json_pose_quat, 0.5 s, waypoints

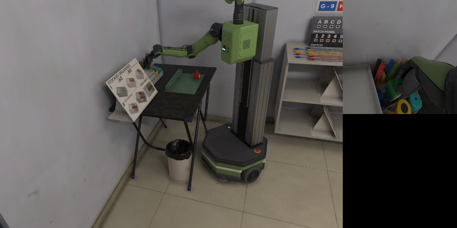R 474 -581 819, 15 -21 -97, -3 -98 21, 14, tips 15 32 124, 24 61 125, 6 61 126, -10 43 56. Base. Camera 1131 1383 1628, -33 -78 -53, -90 42 -6
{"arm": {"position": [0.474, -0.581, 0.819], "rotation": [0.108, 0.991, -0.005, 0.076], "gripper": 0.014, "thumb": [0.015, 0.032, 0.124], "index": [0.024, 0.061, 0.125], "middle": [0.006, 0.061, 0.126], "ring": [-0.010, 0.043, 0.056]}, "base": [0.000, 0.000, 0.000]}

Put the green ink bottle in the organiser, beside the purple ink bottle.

{"arm": {"position": [0.476, -0.584, 0.806], "rotation": [0.102, 0.992, -0.004, 0.078], "gripper": 0.000, "thumb": [0.016, 0.053, 0.116], "index": [0.022, 0.052, 0.122], "middle": [0.006, 0.051, 0.122]}}
